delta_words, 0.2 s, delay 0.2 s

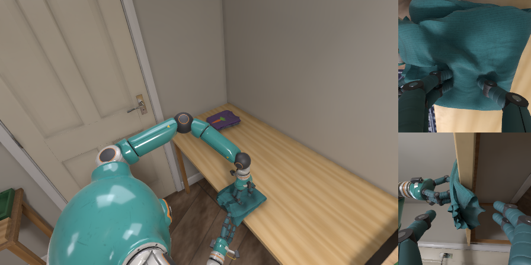R 32 905 522, 45 -7 89, 7 100 5, 100, tips 0 -60 146, 12 58 146, -12 58 147. L 114 868 622, 4 100 -6, 84 0 54, 40, tips 0 29 145, 12 -28 146, -12 -28 147. Base. Camera 1654, -7 59 80, 99 12 0

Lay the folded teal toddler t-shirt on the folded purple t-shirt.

R right 14 away 22 open 1t500499499i500500500m500500500 L down 2 tipaway 0 open 2t500500501i500497501m500499500 B500500500
